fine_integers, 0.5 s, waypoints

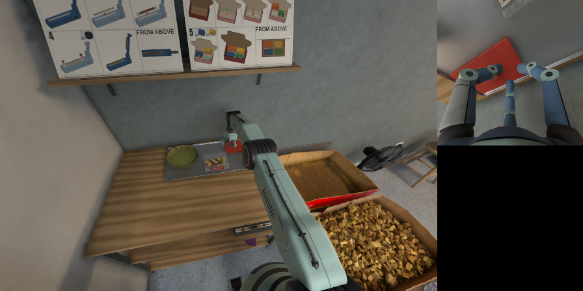R 757 5 57, 21 1 -98, 84 51 19, 30, tips 0 -23 146, 20 12 146, -20 11 146. Base. Camera 50 196 747, 71 -12 -70, -17 -99 0
75683,515,5665,14671,25626,1696,2962,0,-2277,14644,2009,1164,14640,-1962,1088,14608,0,0,0

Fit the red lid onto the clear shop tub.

75683,563,5664,14668,25624,1685,2982,0,-2287,14643,2014,1177,14635,-1927,1105,14606,0,-3811,0
